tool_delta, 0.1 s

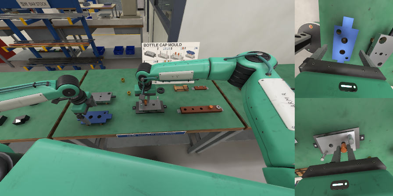R -11 476 375, 1 100 1, -100 1 -5, 21. L -314 480 290, 0 100 0, -5 0 100, 107. Camera 549, 0 77 64, 100 0 0

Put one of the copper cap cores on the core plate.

R500499502500501499480 L500500500
